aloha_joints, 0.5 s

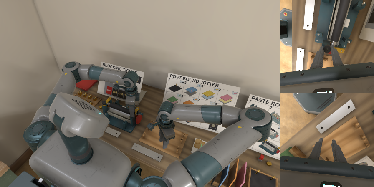R joints 104 35 -110 133 -90 74 -39, 434 -139 85, 0 0 -100, 71 71 0, 34. L joints 89 31 -86 116 -90 93 -164, 523 99 118, 0 0 -100, 93 36 0, 25. Torso joints 669. Base. Camera -123 -306 992, 64 35 -68, 46 -89 -2
[1.552, 0.537, -1.504, 2.017, -1.564, 1.629, -2.864, 0.20, 1.808, 0.619, -1.919, 2.325, -1.577, 1.289, -0.684, 0.27, 0.669, 0.000, 0.000, 0.000]

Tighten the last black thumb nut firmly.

[1.566, 0.537, -1.520, 2.011, -1.549, 1.621, -2.047, 0.27, 1.809, 0.619, -1.919, 2.324, -1.574, 1.290, -0.686, 0.27, 0.668, 0.000, 0.000, 0.000]
